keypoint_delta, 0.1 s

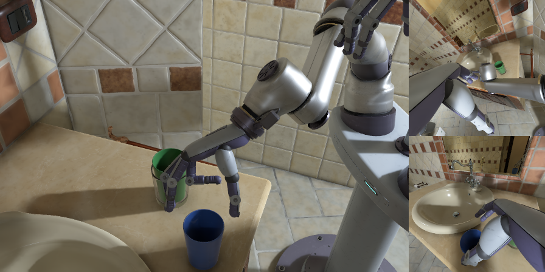R 0 552 459, -7 81 -58, -99 1 13, 95, tips 16 -5 137, 28 107 138, 5 107 138, -11 31 88. L 275 294 589, 0 100 0, 92 0 38, 106, tips 17 12 136, 28 -115 137, 5 -116 138, -18 -116 134. Camera 1592, 1 65 76, 100 -1 0

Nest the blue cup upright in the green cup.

R503505496502501499493499501t500500500i500499500m500500500r500500499 L500500500500500500500500500
